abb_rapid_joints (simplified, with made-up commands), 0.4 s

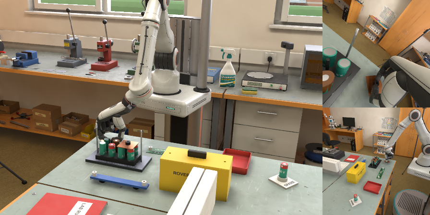R joints -16 26 127 -73 54 126, 512 -12 8, 0 -2 -100, 27 -96 2, 5, tips 25 47 154, 26 83 157, 9 64 89, -14 61 79, -31 60 72. Torso joints 525. Base. Camera 1651 927 686, -81 -48 -33, -52 85 2
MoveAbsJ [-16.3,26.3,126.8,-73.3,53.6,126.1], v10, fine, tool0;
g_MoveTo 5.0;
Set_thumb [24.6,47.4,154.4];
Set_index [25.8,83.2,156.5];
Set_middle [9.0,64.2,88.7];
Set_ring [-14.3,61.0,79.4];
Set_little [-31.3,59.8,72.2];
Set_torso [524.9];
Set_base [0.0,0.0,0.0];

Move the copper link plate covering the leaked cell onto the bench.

MoveAbsJ [-16.4,26.9,126.9,-73.7,53.2,127.1], v20, fine, tool0;
g_MoveTo 0.0;
Set_thumb [25.2,53.4,152.2];
Set_index [26.6,77.5,154.2];
Set_middle [9.1,64.3,88.7];
Set_ring [-14.5,61.4,79.0];
Set_little [-30.7,59.8,72.3];
Set_base [0.0,-0.1,0.0];
